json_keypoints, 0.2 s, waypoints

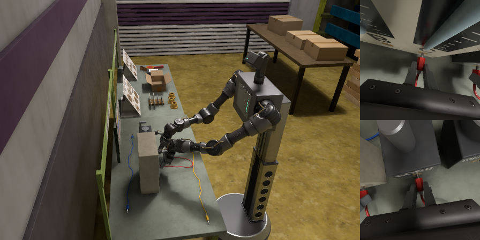R 684 -129 54, 43 7 -90, 1 -100 -7, 17. L 680 32 53, 44 -6 -90, 0 -100 7, 17. Base. Camera 826 1585 1429, -14 -83 -54, -99 16 2
{"right": {"points": [631.7, -137.4, 161.4, 683.7, -110.4, 55.1, 684.1, -147.2, 52.3]}, "left": {"points": [627.6, 40.0, 160.4, 680.5, 14.0, 54.2, 680.4, 50.8, 51.6]}, "base": [0.0, 0.0, 0.000]}

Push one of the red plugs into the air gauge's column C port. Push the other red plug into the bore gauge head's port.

{"right": {"points": [640.2, -138.0, 160.9, 693.1, -115.1, 54.6, 693.2, -144.3, 52.4]}, "left": {"points": [636.9, 40.6, 160.9, 690.5, 19.2, 54.7, 690.2, 47.9, 52.7]}, "base": [0.1, 0.0, 0.000]}
